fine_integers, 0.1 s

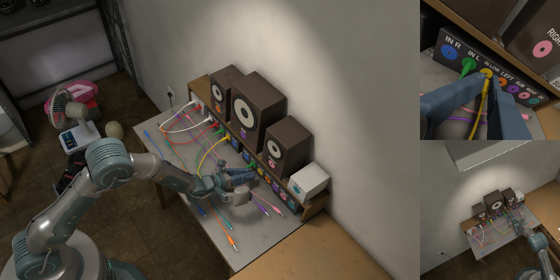R 784 118 61, 94 13 -31, 23 -91 33, 10. Base. Camera 456 -517 1167, 16 60 -78, 95 -30 -3
78412,11823,6146,23703,5939,17564,1023,0,0,0

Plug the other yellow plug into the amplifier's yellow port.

79325,12156,5878,23701,5911,17590,5,6,6,0
